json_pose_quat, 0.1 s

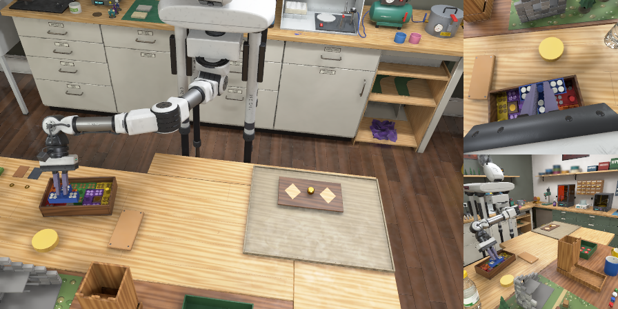R 769 -433 106, 55 12 -83, 19 -98 -1, 13. Base. Camera 1599 209 1137, -73 -6 -68, -12 99 3
{"arm": {"position": [0.769, -0.433, 0.106], "rotation": [0.034, -0.952, -0.092, -0.291], "gripper": 0.013}, "base": [0.000, 0.000, 0.000]}

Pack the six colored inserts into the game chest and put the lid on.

{"arm": {"position": [0.769, -0.433, 0.100], "rotation": [0.032, -0.952, -0.087, -0.291], "gripper": 0.000}}
